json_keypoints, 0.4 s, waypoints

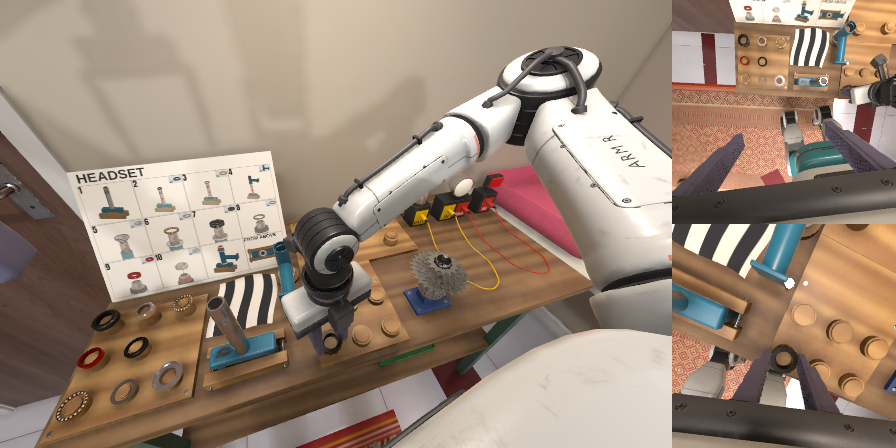R 320 -118 32, 0 0 -100, 9 -100 0, 42. L 304 154 385, 0 0 -100, 0 -100 0, 128. Base. Camera 146 -39 474, 68 -35 -64, -46 -89 0
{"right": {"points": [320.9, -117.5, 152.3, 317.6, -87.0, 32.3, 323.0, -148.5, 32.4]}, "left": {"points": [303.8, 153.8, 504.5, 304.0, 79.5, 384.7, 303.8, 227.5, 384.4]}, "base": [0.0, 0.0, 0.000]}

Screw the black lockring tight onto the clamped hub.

{"right": {"points": [320.7, -124.0, 239.6, 317.4, -98.4, 119.6, 323.7, -149.6, 119.6]}, "left": {"points": [303.7, 153.9, 504.3, 303.9, 79.6, 384.5, 303.7, 227.6, 384.2]}, "base": [-0.2, 0.0, 0.000]}
